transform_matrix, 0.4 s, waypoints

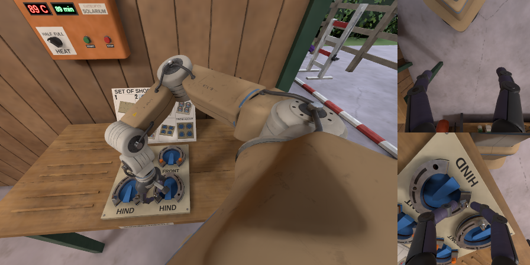R 327 -166 59, 0 0 -100, 2 100 0, 25, tips 0 -21 146, 0 21 147. L 307 314 96, 0 0 -100, -63 77 0, 126, tips 0 74 147, 0 -73 147. Base. Head -56 44. Camera 65 -67 611, 40 -60 -70, -83 -56 0
right matrix: -1.000 0.016 -0.001 0.327 0.016 1.000 0.000 -0.166 0.001 0.000 -1.000 0.059; gripper: 0.025; thumb: 0.000 -0.021 0.146; index: 0.000 0.021 0.147
left matrix: -0.774 -0.634 0.003 0.307 -0.634 0.774 0.001 0.314 -0.003 -0.001 -1.000 0.096; gripper: 0.126; thumb: 0.000 0.074 0.147; index: 0.000 -0.073 0.147
base: 0.000 0.000 0.000
head: -0.982 0.772

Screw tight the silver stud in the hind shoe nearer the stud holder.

right matrix: -0.620 -0.785 -0.005 0.327 -0.785 0.620 0.000 -0.166 0.003 0.004 -1.000 0.058
left matrix: -0.779 -0.626 0.005 0.307 -0.626 0.780 0.003 0.314 -0.005 -0.001 -1.000 0.096
base: 0.000 -0.001 0.000
